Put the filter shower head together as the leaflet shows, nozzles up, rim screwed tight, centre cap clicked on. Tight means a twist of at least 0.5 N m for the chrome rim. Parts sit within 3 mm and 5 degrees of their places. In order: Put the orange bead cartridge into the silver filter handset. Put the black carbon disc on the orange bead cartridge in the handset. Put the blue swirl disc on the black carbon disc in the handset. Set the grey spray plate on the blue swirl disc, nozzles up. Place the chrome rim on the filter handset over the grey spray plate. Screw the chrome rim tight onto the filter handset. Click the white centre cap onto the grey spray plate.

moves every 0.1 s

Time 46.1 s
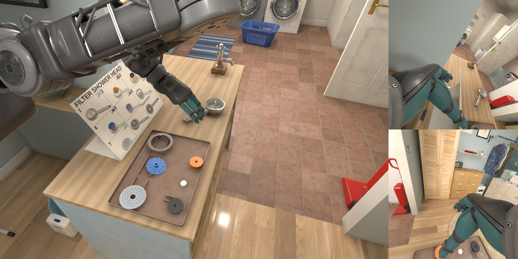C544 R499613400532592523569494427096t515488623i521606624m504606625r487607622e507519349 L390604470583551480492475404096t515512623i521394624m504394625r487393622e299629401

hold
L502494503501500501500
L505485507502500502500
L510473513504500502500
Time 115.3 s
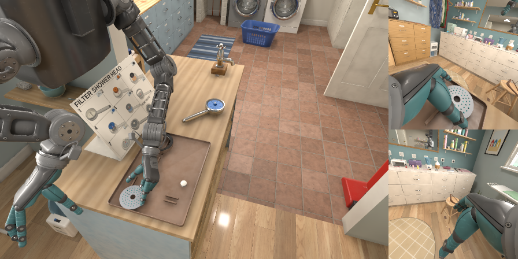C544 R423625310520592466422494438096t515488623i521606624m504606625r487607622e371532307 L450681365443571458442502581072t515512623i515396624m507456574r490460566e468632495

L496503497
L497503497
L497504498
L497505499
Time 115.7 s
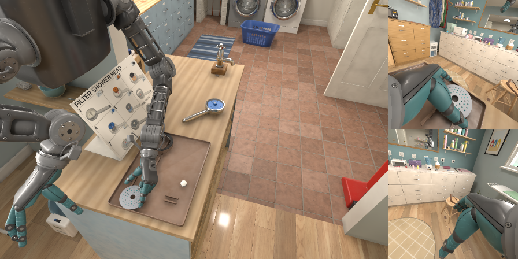C544 R423625310520592466422494438096t515488623i521606624m504606625r487607622e371532307 L448682363443571458442502581072t515512623i515396624m507456574r490460566e466632493

L497505499
L498505498
L499505499
L499506500
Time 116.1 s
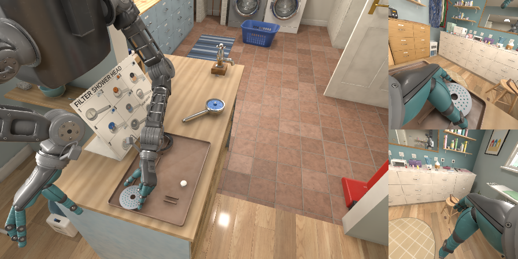C544 R423625310520592466422494438096t515488623i521606624m504606625r487607622e371532307 L448685363443571458442502581072t515512623i515396624m507456574r490460566e465633492

L500506500
L500506500
L500505500
L500506500
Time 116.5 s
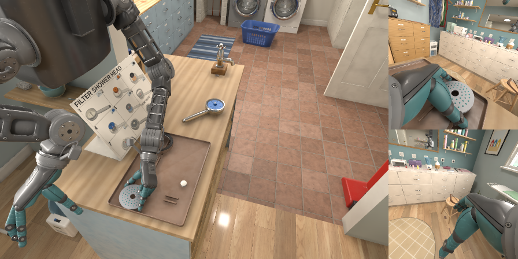C544 R423625310520592466422494438096t515488623i521606624m504606625r487607622e371532307 L448687363443571458442502581072t515513623i515396624m507456574r490460566e465633492

L500505500
L500500500
L499499501r500500501
hold
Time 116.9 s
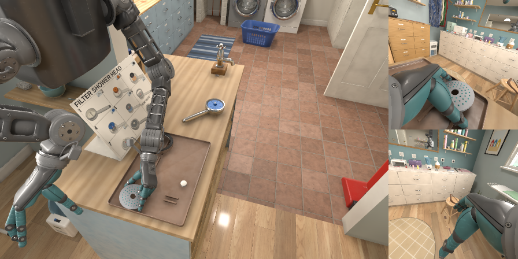C544 R423625310520592466422494438096t515488623i521606624m504606625r487607622e371532307 L448687363443571458442502581072t515513623i515396624m507456574r490460566e465633492

hold
Lr500500501
hold
hold
hold
